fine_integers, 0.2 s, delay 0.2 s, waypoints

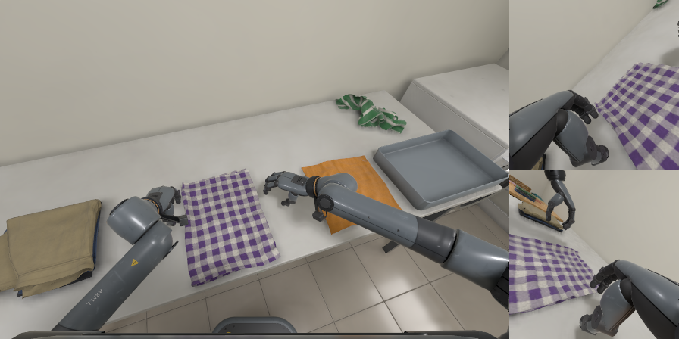R 514 -73 868, 12 33 -93, 52 78 35, 51, tips 17 13 123, 27 81 125, 6 81 125, -16 81 121. L 436 240 912, 5 3 -100, -99 -12 -5, 51, tips 17 -13 123, 27 -81 124, 6 -81 125, -16 -81 121. Base. Head 0 52. Camera 126 0 1503, 62 0 -78, 0 -100 0
51406,-7262,86819,8693,29456,5622,5150,1651,1284,12346,2663,8076,12490,560,8091,12500,-1562,8086,12107,43591,23997,91195,-23113,20501,-301,5133,1661,-1283,12342,2663,-8057,12446,560,-8075,12482,-1562,-8088,12126,0,0,0,-7,9019

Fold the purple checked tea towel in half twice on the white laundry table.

51687,-4704,86805,12008,28626,3673,5077,1659,1261,12346,2638,8012,12491,560,8054,12501,-1540,8040,12110,43892,22562,89979,-23583,20036,-172,5088,1670,-1257,12341,2639,-8007,12447,560,-8040,12482,-1539,-8036,12129,0,0,0,-27,9015
